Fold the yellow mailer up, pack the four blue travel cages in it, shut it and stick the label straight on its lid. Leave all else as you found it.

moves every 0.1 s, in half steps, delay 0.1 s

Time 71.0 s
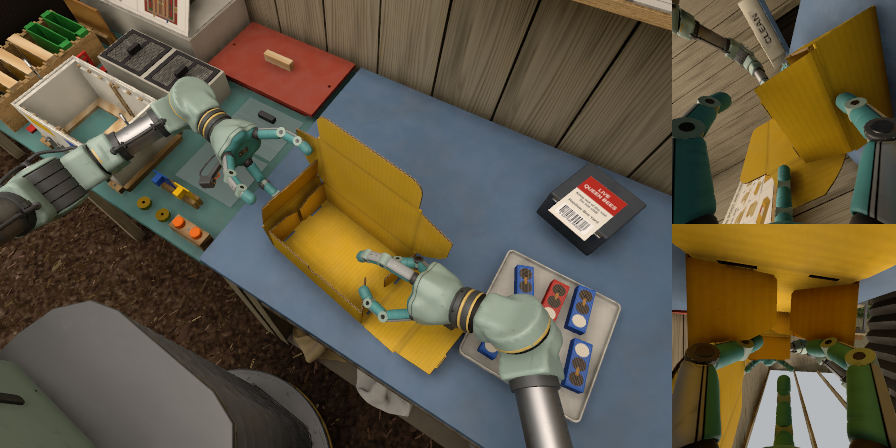C562 R507660311424539552435459436059t500465645i525523645m462521646e545628211 L468647347572510431493600507128t500572647i563464647m438464647e371643344

L506512495t500501499
L506508495497500498500
hold
hold
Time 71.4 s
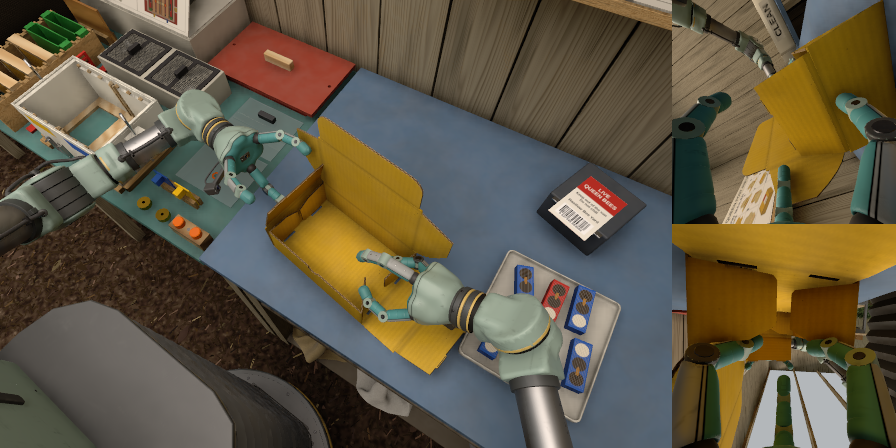C562 R507660311424539552435459436059t500465645i525523645m462521646e545628211 L468649347573501431499600500128t500572646i563464647m438464647e373645342

hold
L505506494t500498501i497502500m502501500
L505514494t500494501i493504501m506504501
L506518492t500485502i482510502m518510502
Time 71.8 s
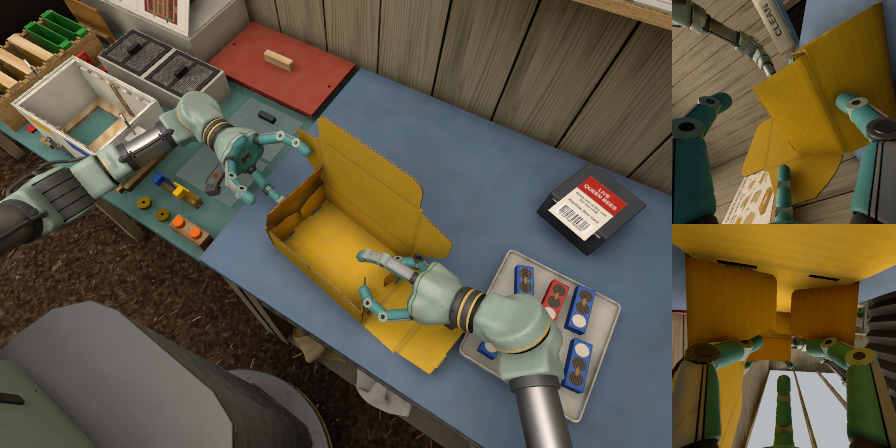C562 R507660311424539552435459436059t500465645i525523645m462521646e545628211 L468649347573500431500600500125t500571646i561465647m439465647e373645342

L505518494t500483502i479512502m521512502
L508514493500500500500t500477500i472516499m529516499
L509510492502502501500t500477498i476514496m524514496
L510508490505502504500t500482497i484509495m516509495
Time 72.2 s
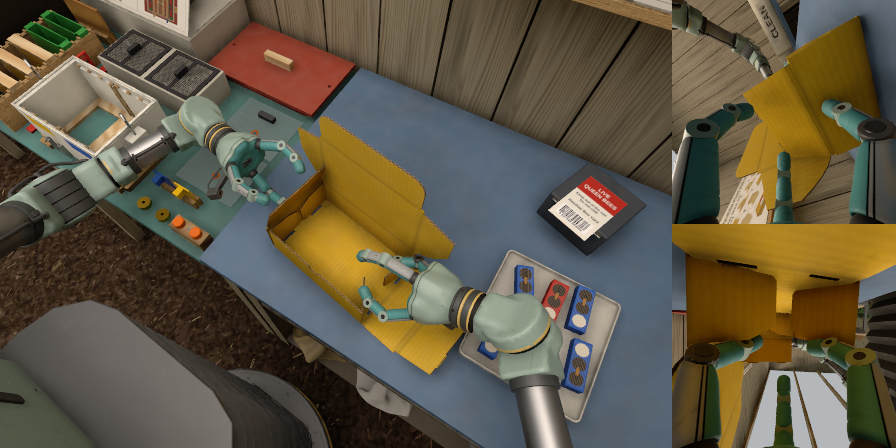C562 R507660311424539552435459436060t500465645i525524645m462521646e545627211 L469653347573501431499600501075t500552648i536479648m464479648e373646341

L510504490508500509500t500507499i516491499m484491499e506500499
R498526496 L511504488514500515500t500516500i522487501m478487501
L515502486520500520500t500504501i509495502m491495502
L517504483525500526500t500504500i505497500m495497500
